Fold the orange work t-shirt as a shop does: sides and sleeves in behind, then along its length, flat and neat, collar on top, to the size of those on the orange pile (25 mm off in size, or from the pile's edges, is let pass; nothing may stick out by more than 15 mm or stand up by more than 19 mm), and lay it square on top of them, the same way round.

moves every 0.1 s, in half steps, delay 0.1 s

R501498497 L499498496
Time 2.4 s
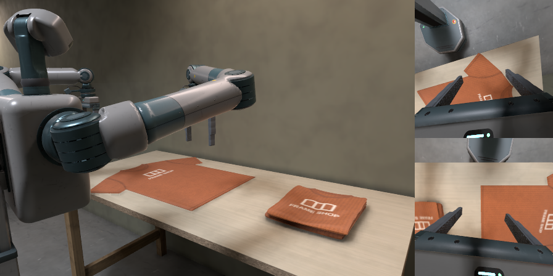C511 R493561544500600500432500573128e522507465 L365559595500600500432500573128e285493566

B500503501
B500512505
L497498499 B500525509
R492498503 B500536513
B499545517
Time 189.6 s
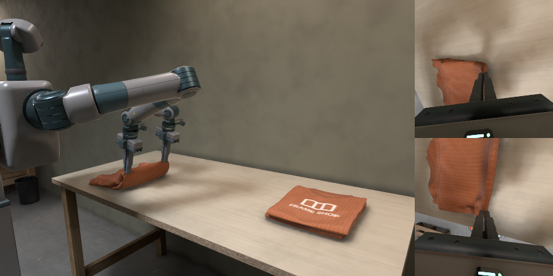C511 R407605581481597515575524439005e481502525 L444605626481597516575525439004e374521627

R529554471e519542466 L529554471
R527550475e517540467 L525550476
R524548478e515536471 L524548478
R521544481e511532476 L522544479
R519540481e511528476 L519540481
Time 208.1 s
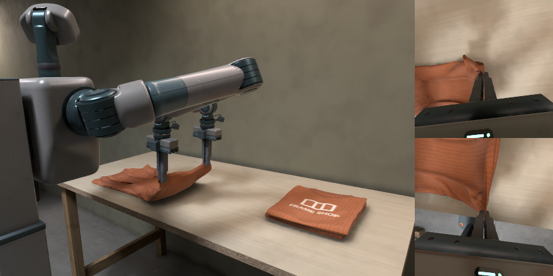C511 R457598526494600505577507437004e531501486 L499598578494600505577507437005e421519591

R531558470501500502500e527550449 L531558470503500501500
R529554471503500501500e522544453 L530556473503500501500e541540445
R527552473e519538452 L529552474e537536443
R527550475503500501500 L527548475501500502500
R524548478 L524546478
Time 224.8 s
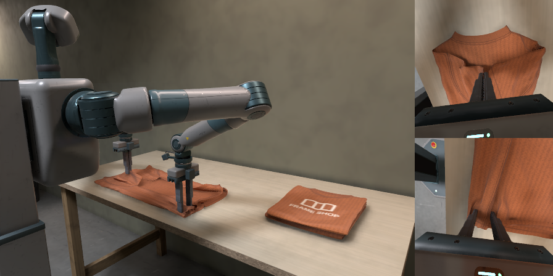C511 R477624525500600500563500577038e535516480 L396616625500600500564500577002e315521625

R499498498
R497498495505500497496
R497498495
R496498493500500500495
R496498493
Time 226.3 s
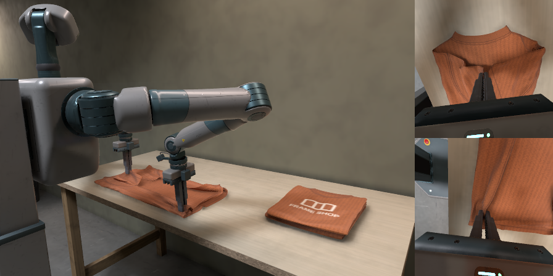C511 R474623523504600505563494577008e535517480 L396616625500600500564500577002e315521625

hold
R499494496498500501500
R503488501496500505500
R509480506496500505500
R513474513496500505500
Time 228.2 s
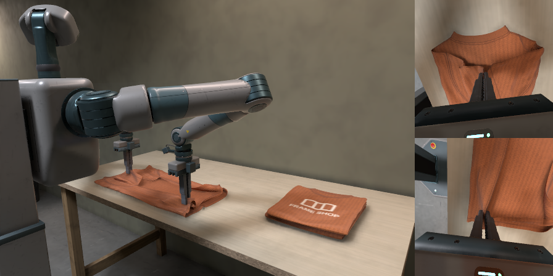C511 R478617527500600500563500577007e535510478 L397616626500600500564500577002e316521625

R509482506 L524488518
R509482506 L525488520
R509482506 L521490517
R508486505 L519492514
hold
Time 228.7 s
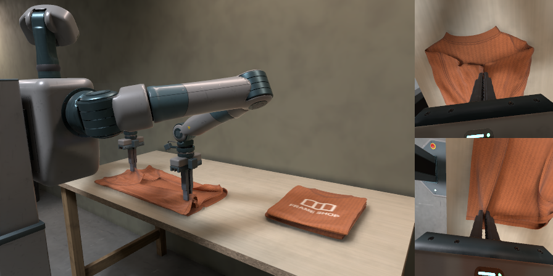C511 R480614528500600500563500577007e535507477 L402614630500600500564500577002e321521626

hold
L500496500
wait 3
R491514489
R481530481
R474542474498500501500
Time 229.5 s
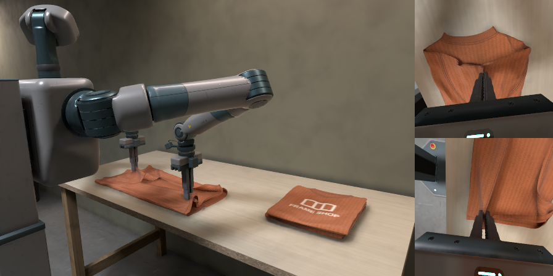C511 R480615528500600500563500577007e535509477 L403614631500600500564500577002e321521626

R473544473497500502500
R476540475495500503500
R482534480494500506507e498522511
R491522489e497512509
R499512498498500504511e499506503
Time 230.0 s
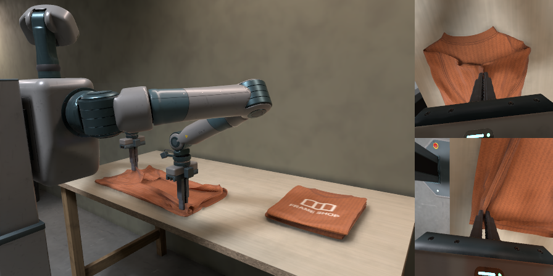C511 R475623523498600497563503577015e535515480 L403614631500600500564500577002e321520626

R504504502
R506500506500500500508
R506500506
R506500506500500500507
R507500507
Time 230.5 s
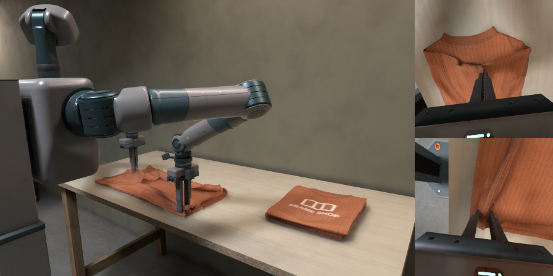C511 R476624524497600497563504577035e535515480 L403614631500600500564500577002e321520626

R507498507502500499503
R503490505503500498500
R498476504504500495500
R489460509507500493500
R479446519509500492500
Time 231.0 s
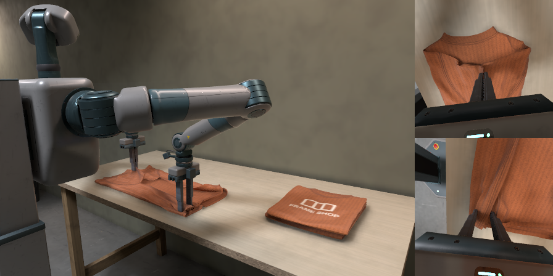C511 R476622526499600498563502577038e535513480 L403614631500600500564500577002e321520626

R461446532509500492500e482466545
R450452540508500495500e473470561
R459468532 Le508494502
R476484518503500498500
hold
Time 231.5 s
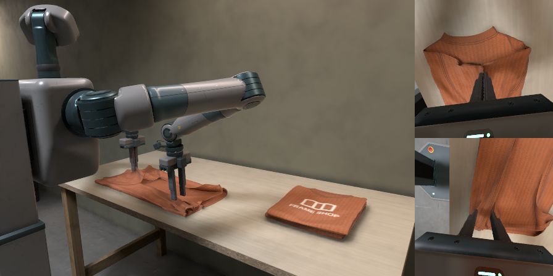C511 R469613533503600504563495577038e531507489 L402614631500600500564500577002e321520626

hold
hold
hold
R499498498
R494498509502500499500
R487500520
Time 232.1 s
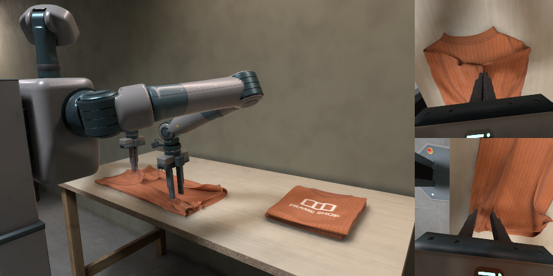C511 R468612533503600504563495577038e530508490 L403614631500600500564500577002e321519626

R479502533503500498500
R474504541505500497500
R473510544
R477516541
R484526534502500499500
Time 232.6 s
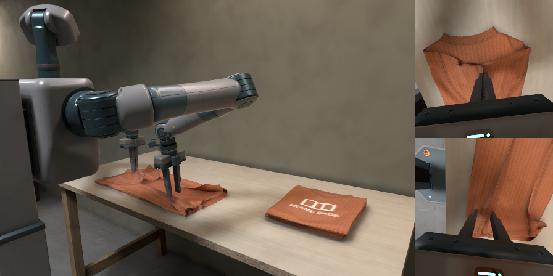C511 R464614541505600506563492577038e526510499 L403614631500600500564500577002e321519626

R488536525e481524534
R494538513e486524523
R496536505e493524514
R499528498e499526503
R499520498
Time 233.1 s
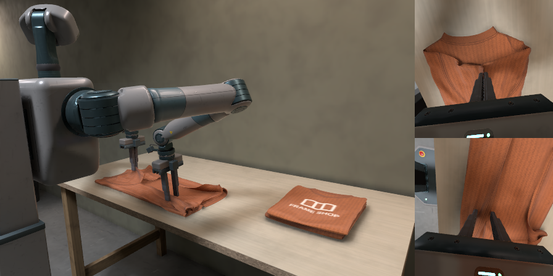C511 R462621545506600506563491577038e523515504 L403614631500600500564500577002e321519626

R501512497
hold
hold
hold
hold
hold
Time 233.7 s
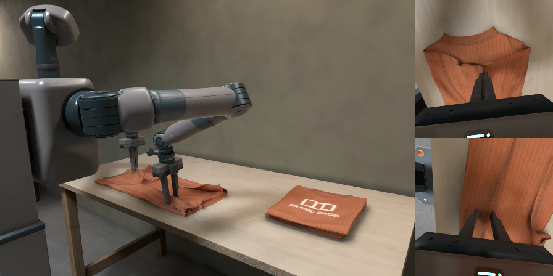C511 R462623545505600507563491577038e523517504 L403614631500600500564500577002e321520626

R501500497
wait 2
R499500496500500500495
R498500494500500500490
R497498492
R497498492500500500495
R495498492
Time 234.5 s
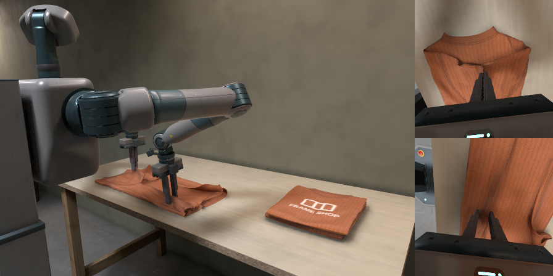C511 R461623545505600507563491577023e523517504 L403614631500600500564500577002e321520626

R495498492500500500495
R495496492
R495496492502500499495
hold
R495498492500500500493
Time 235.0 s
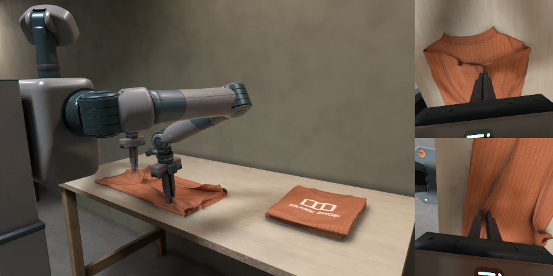C511 R460623544506600507563491577013e523517504 L403614631500600500564500577002e321520626

R495498489500500500493
R492498488
hold
hold
R499500496500500500490
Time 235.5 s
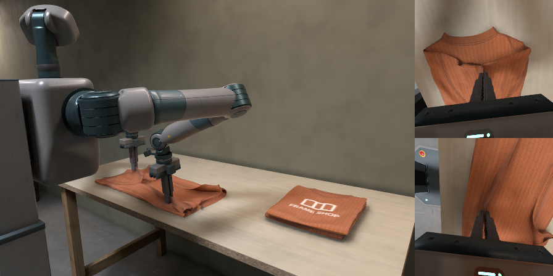C511 R459623542506600507563491577006e523517504 L403614631500600500564500577002e321520626

hold
hold
R501492497 L502498499
R502486499498500501500 L504496499
R504478502 L506496501
R505472504497500502500 L507496503
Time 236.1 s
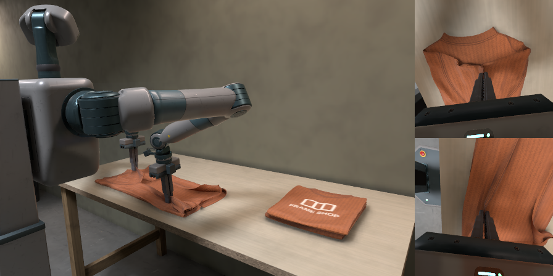C511 R459622542506600506563492577005e523516504 L403614631500600500564500577002e322520626

R509468506498500504500 L509496503
R510464508496500505500 L510496505
R514464510495500503500e505466490 L512498507
R515466512495500503500e503470491 L512498507
R517468515495500503500e503474491 L510498505
